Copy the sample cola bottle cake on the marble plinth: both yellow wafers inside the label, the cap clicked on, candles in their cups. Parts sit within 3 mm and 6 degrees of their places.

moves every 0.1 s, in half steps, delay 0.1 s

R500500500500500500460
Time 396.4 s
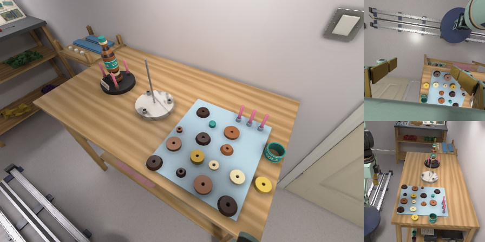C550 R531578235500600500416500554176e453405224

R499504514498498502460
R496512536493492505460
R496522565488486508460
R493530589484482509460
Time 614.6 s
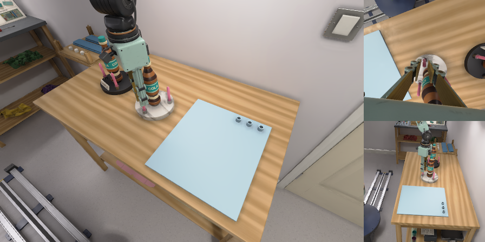C550 R453618375500600500448500585025e430433317

hold
hold
R484488490
R466472478
R451450461
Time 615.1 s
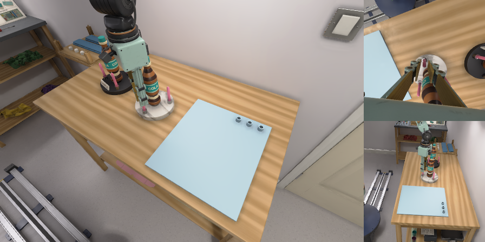C550 R451616374500600500448500585025e427430314

R449436452
R457422443
R470414440
R479412438
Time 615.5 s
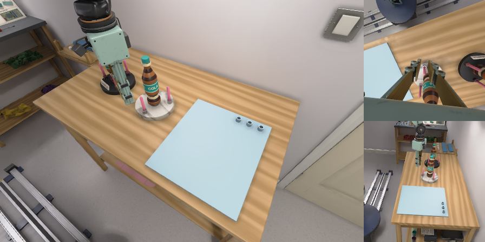C550 R441602363501600501448499585026e418417298

R479410438
R478414442
R482420445496500501500
R485436456
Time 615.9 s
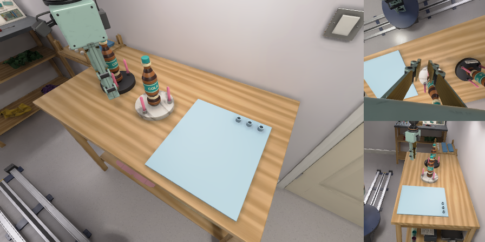C550 R437583351501600502448499585026e411405277

R489454469
R495478487
hold
R502500500
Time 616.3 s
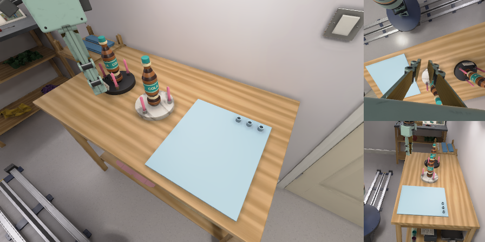C550 R435575345501600501448499585026e408402270

hold
hold
hold
hold
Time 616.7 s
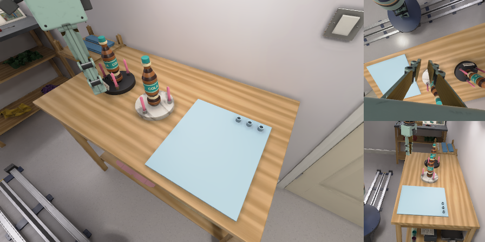C550 R435575345500600500448500585026e408402271

hold
hold
hold
hold
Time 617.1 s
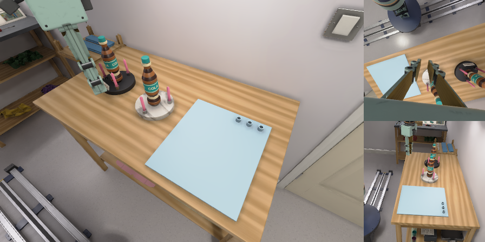C550 R435575345500600500448500585026e408402271

hold
hold
hold
hold
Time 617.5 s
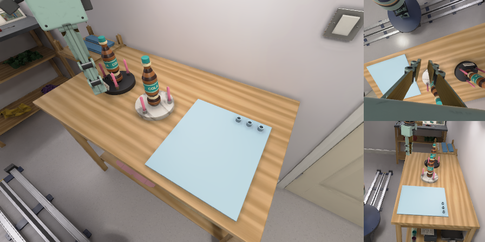C550 R435575345500600500448500585026e408402271

done
